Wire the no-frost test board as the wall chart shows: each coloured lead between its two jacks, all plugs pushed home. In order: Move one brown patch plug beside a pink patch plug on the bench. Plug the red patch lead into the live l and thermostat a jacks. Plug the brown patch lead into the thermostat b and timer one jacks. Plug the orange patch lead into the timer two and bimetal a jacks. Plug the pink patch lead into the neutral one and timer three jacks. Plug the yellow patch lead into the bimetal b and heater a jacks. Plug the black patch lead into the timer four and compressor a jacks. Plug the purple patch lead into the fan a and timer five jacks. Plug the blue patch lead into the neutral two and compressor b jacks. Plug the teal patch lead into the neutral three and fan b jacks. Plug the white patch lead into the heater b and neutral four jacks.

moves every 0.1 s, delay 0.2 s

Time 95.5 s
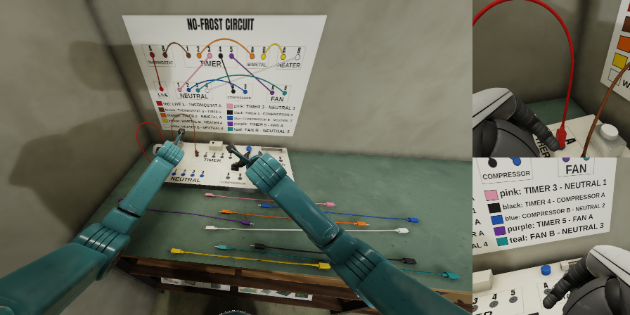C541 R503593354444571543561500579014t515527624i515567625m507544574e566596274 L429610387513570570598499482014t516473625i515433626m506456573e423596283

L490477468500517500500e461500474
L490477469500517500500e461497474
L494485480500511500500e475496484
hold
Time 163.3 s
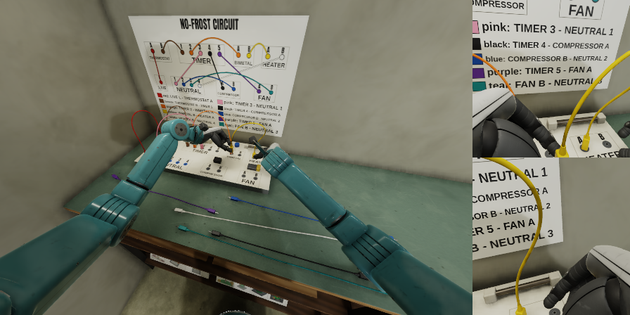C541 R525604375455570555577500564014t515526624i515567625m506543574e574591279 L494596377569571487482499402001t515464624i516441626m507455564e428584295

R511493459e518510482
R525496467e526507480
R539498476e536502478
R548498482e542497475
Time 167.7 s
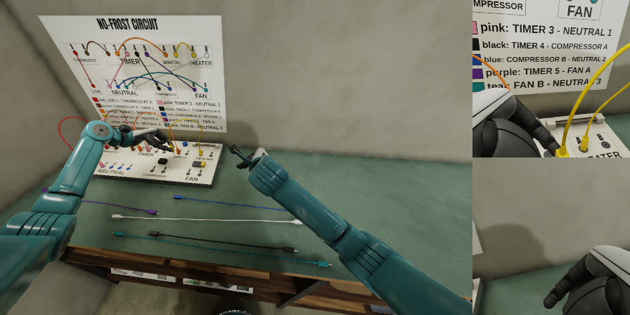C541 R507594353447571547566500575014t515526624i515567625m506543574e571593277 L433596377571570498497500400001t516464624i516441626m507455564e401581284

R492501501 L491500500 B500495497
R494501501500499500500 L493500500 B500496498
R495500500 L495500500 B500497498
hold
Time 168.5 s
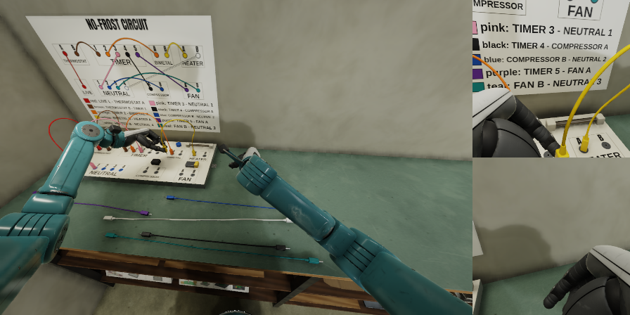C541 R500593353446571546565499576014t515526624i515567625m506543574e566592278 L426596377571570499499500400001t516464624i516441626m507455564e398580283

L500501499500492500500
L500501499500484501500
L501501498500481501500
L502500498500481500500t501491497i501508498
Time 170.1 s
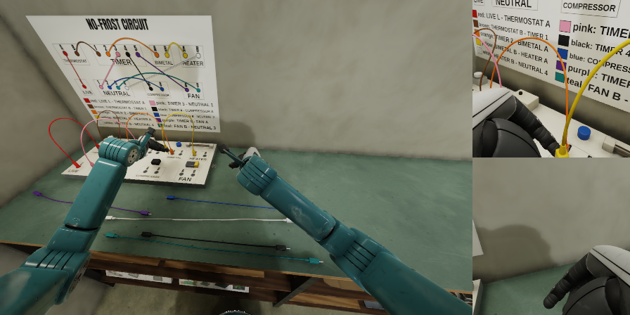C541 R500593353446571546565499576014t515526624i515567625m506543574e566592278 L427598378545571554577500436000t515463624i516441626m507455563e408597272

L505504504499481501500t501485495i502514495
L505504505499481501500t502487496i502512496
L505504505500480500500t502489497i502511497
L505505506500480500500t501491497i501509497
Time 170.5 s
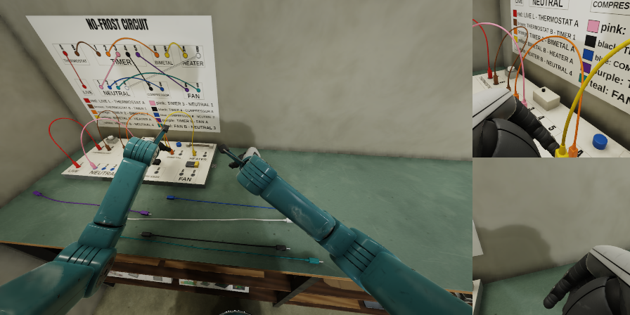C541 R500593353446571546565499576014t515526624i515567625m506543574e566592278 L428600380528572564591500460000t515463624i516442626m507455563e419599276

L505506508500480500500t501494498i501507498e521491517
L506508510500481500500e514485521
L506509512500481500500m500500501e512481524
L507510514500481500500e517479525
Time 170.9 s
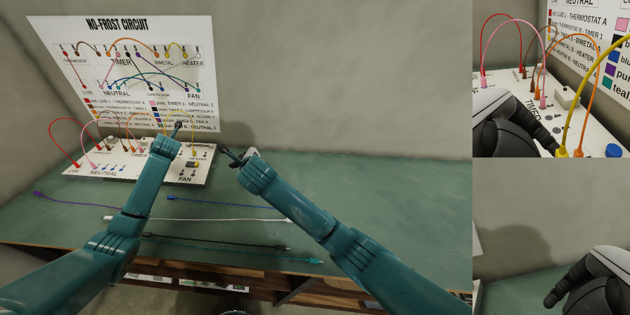C541 R500593353446571546565499576014t515526624i515567625m506543574e566592278 L429602383510572569599499487000t515464624i516441626m507455563e430598283

L506511516500485501500
L506512517500490500500t501492498
L506512517500495500500t501493498
L505511516t501491497i501508497
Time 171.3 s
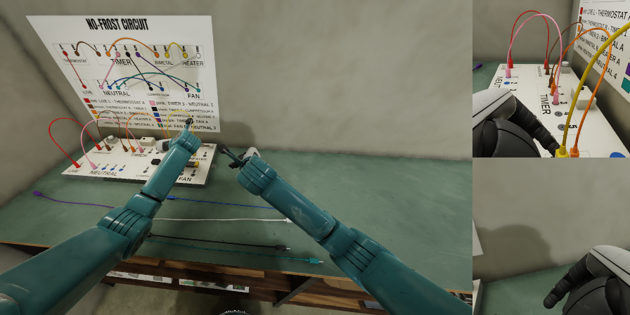C541 R500593353447571546565499576014t515526624i515567625m506543574e566592278 L431606388491572569599500512001t515464624i516441626m507455564e437590292

L503508510t501490497i501510497m500500499
Lt501489496i502511496
Lt501491497i502510497
Lt501494498i501507498
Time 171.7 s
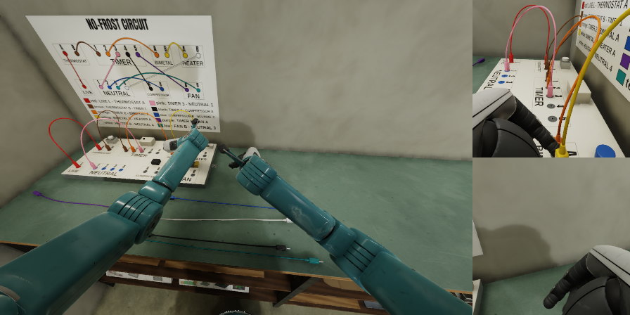C541 R500593353446571546565499576014t515526624i515567625m506543574e566592278 L433610394488572569599500517000t515463624i516441626m507455564e443584297

Lm500500501
hold
hold
hold
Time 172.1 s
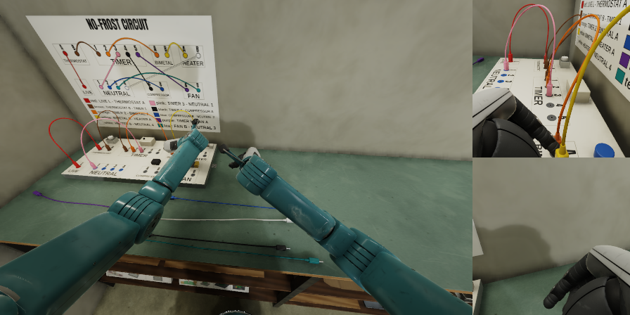C541 R500593353446571546565499576014t515526624i515567625m506543574e566592278 L433611394488572569599500517001t515464624i516441626m507455563e443584297

L499502501
L499505501
L499507501
L500507501
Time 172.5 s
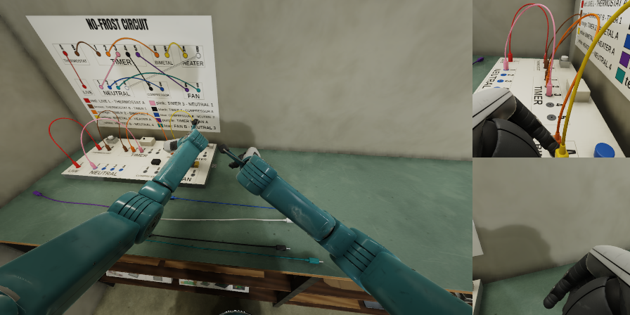C541 R500593353446571546565499576014t515526624i515567625m506543574e566592278 L433611395488572569599500517001t515464624i516441626m507455564e443584297

L500507501
L501507500500500501500
hold
Lt500493498i501508497
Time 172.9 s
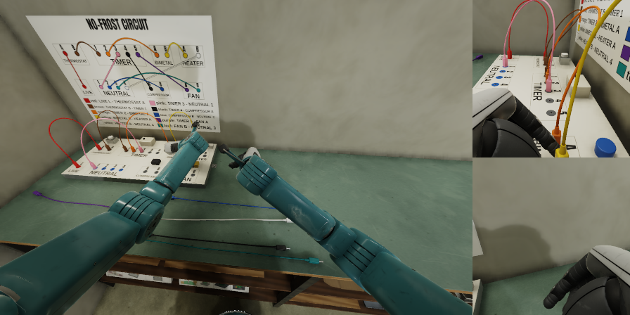C541 R500593353446571546565499576014t515526624i515567625m506543574e566592278 L433614395488572569599500517001t515464624i516441626m507455564e443584297

L500503500499500500500t500491498i501510497
Lt500490497i502511496m500500499
L500502500t501488496i502512496
Lt500487495i502513495
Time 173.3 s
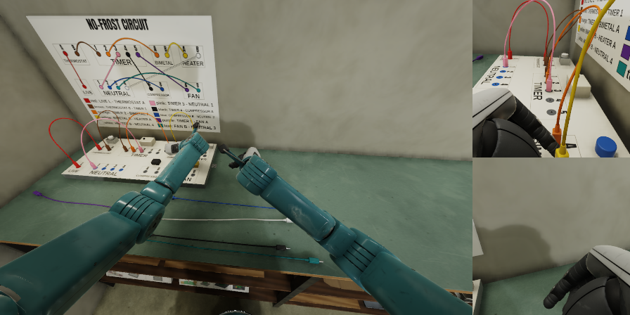C541 R500593353446571546565499576014t515526624i515567625m506543574e566592278 L433614395487571569599501517001t515464624i516442626m507455564e443584297

Lt501485495i503515495
Lt502477491i504523490
L500503500500500501500t503470486i506530485
L500504500t503470486
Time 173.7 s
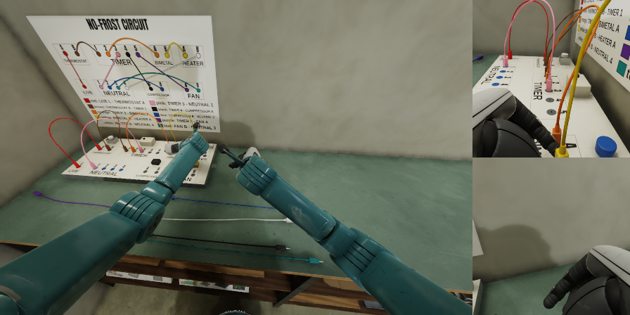C541 R500593353446571546565499576014t515526624i515567625m506543574e566592278 L433614395487572569599501517000t515463624i517442626m507455563e443584297

L500505500i504531484
L500507500499500501500
L500509500
L500509500
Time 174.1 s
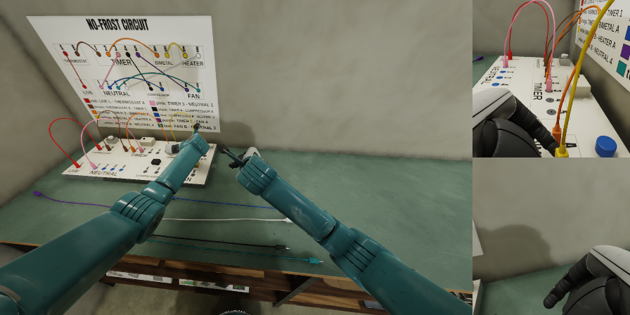C541 R500593353446571546565499576014t515526624i515567625m506543574e566592278 L433615395487571569599502517000t515462624i516442625m507455563e444584297

L500512500
L500515500
L500517500
L500517500
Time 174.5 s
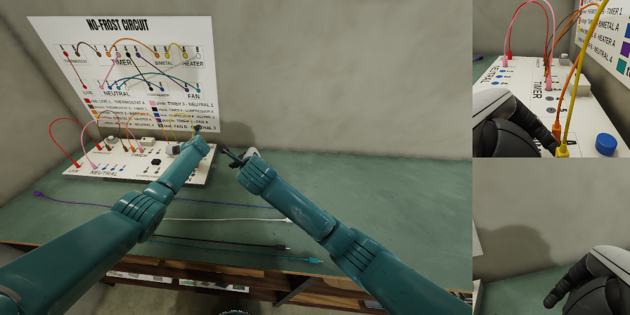C541 R500593354446571546565499576014t515526624i515567625m506543574e566592279 L433616396486571569599503517000t516462624i517442626m507455563e444584298

hold
L499514500498500499500
hold
hold
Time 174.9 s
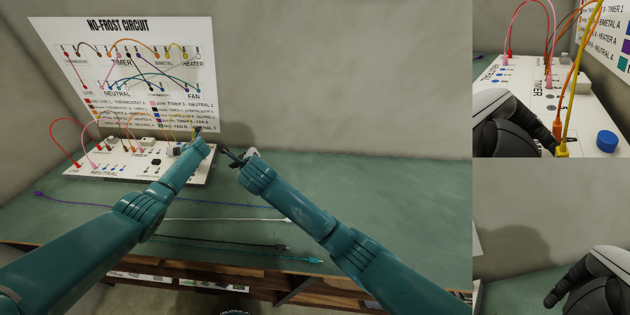C541 R500593354446571546565499576014t515526624i515567625m506543574e566592279 L433618396486570570598503517000t516462624i517442626m507455563e445584298

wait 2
L500507500499500500500
L500501500500500500500t502477490i504524489
L500500500t501492497i501509497
Lt501500500i501500500
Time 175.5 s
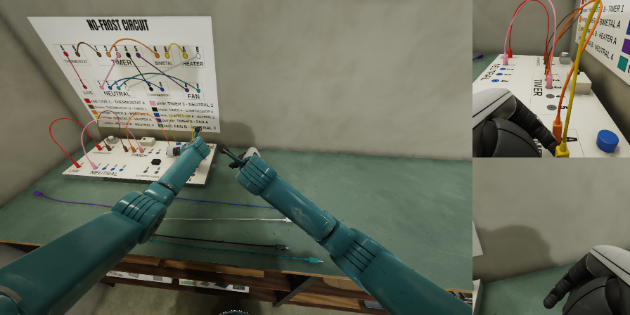C541 R500593354446571546565499576014t515526624i515567625m506543574e566592279 L433618395486570570598503517000t516462624i517442626m507455563e444584297

L501502500500500500500t501501500i501499500
Lt500501500i500498500
Lt500502500i500498500
L500500500t500506500i500495500m500500502
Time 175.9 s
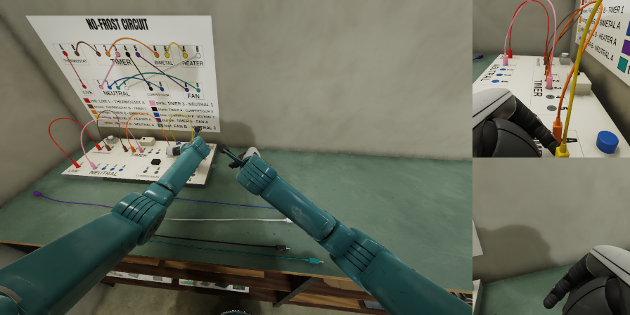C541 R500593353446571546565499576014t515526624i515567625m506543574e566592278 L433617395486570570598503517001t516464624i517440626m507455563e444584297

Lt499509500i499493499m500499504
Lt499507500i499495499m500500506
Lm500500506
L500499499i499500500m500501504
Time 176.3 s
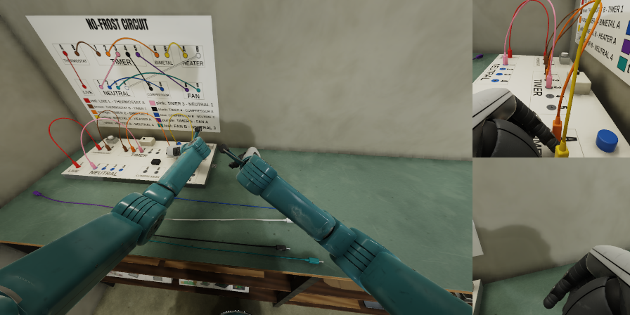C541 R500593353446571546565499576014t515526624i515567625m506543574e566592278 L433618395486570570599503517009t516469624i516435626m507455565e444585296

R500501497 L501493494
R499501494 L502486489m499500502
R499501491 L500483484500500499500m499500502
R499501491 L498482481500500498500
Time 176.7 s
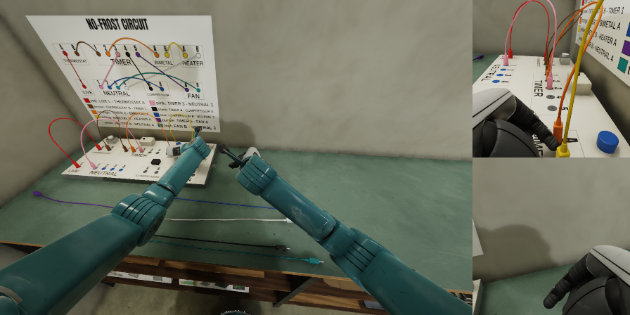C541 R500593353446571546565499576014t515526624i515567625m506543574e566592278 L434616394486570570598503517013t515473624i515433625m507455570e444586296

R499502490 L496481478500502498500m500500502e482514487
R499502488 L494481476500504498500
R499502486 L491481475499510499500
R498502486 L490482474499515499500m500501501
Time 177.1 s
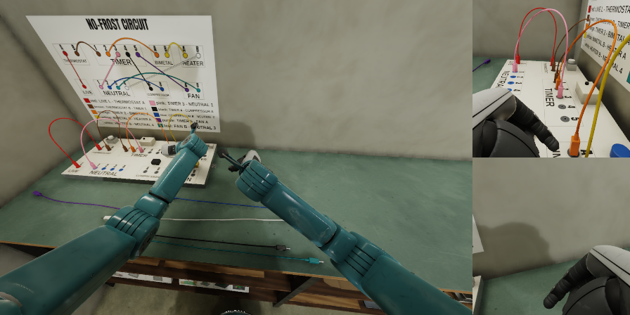C541 R500594349446571546565499576014t515526624i515567625m506543574e566594276 L433609386488570570599501516013t515473624i515433625m506456572e439591291

R498501487 L489483474500518500500
R499502487 L490484474500519500500m500501501
R499502488 L490486473500520500500
R499502489 L490490472500519500500e461505470
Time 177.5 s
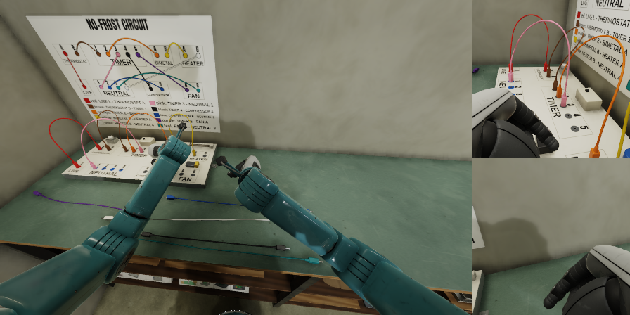C541 R499595344446571546565499576014t515526624i515567625m506543574e567596274 L430601376502571571600499497013t515473624i515433625m506456574e426598281

R499502489e502502498 L490495471500519500500
R499502490 L490498471500519500500
R499501491 L490499470500519500500
R499501491 L490500470500519500500
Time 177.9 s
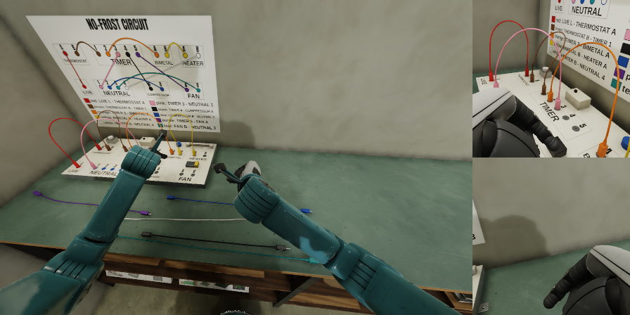C541 R499595339446571546565499576014t515526624i515567625m506543574e567598272 L427597364522571568595500470013t515473624i515433625m506457574e411601268

R499501492 L490501470500519500500
R499501492 L490501470500519500500
R499501493 L490500470500519500500
R499501494 L490500470499519500500
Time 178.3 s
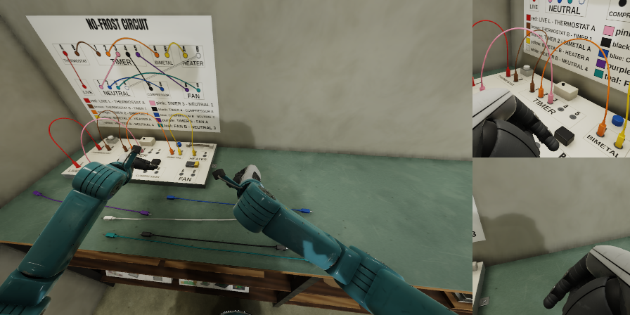C541 R498596335446571546565499576014t515526624i515567625m506543574e567599271 L423597351539570559584500445013t515473624i515433625m506457574e396598251

R500501494 L490500471499520500500
R503501494500499499500 L494500473500519501500e478472463
R517501497502498493500 L508500484504513506500e490486481
R533500499505497486500e531493502 L524500497507507513500
